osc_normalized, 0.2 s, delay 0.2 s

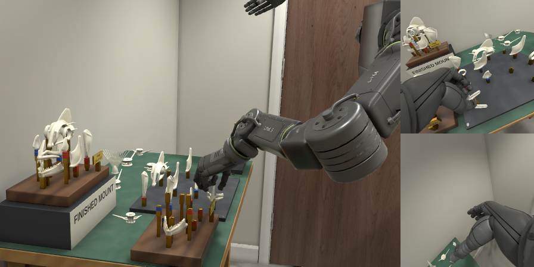R 427 -404 497, 72 46 -53, 47 -88 -11, 81, tips 13 -10 103, 18 89 104, 3 90 105, -11 90 102, -24 88 86. L 456 110 63, 2 -39 -92, -100 -6 0, 20, tips 13 -23 105, 20 -56 106, 5 -56 106, -8 -34 55, -18 -33 50. Base. Camera 306 1133 424, 17 -96 -22, -98 -19 3

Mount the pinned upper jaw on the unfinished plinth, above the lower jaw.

[0.000, 0.000, 0.000, 0.000, 0.000, 0.000, -1.00, 0.000, 0.000, 0.000, 0.000, 0.000, 0.000, 0.000, 0.000, 0.000, 0.000, 0.000, 0.000, 0.000, 0.000, 0.000, 0.001, -0.022, -0.056, 0.000, 0.000, 0.000, 0.23, -0.001, 0.046, 0.000, 0.000, -0.046, 0.000, 0.000, -0.049, 0.000, 0.000, 0.000, 0.000, 0.000, 0.000, 0.000, 0.000, 0.000, 0.000]
